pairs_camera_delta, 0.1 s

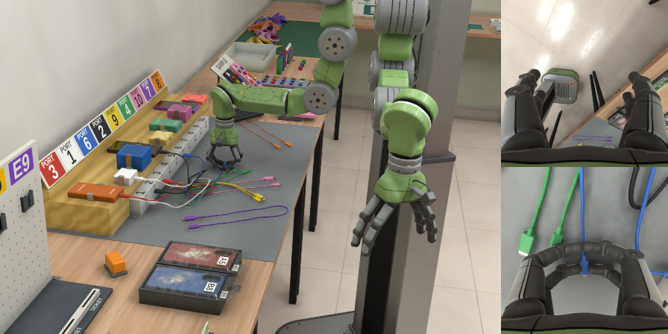R -88 4 2185, -3 91 41, -99 -8 12, 0, tips 18 -7 131, 18 6 132, -18 12 130, -18 -12 130. L 277 138 1278, -3 91 41, -93 13 -36, 126, tips 18 74 147, 18 -74 147, -18 -74 147, -18 74 147. Base. Camera 893, 3 -91 -41

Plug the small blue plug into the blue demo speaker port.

R: position x=+1 y=-4 z=-1 rotation rx=+0.1 ry=+0.1 rz=+0.0 grip=+1 thumb thumb_x=+0 thumb_y=+21 thumb_z=-18 index index_x=+0 index_y=-31 index_z=-30 middle middle_x=+0 middle_y=-30 middle_z=-24 ring ring_x=+0 ring_y=+30 ring_z=-24 | L: position x=+0 y=+0 z=+0 | base forward=+0 left=+0 turn_left=+0.0
